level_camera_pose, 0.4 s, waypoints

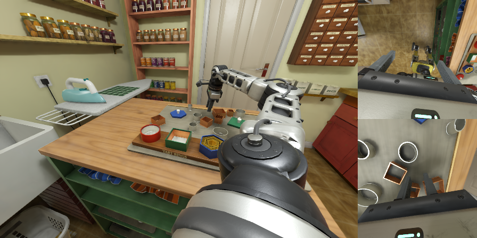R 176 289 645, -8 98 20, 4 -20 98, 32. L -367 -69 -70, 0 100 0, 51 0 86, 110. Base. Head -59 30. Camera 387, 0 49 87, 100 0 0
R544572411492598520504480598032 L408483233500600500551500586110 B500500500 E500500

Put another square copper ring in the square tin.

R564575424500597525502475597032 L408483232
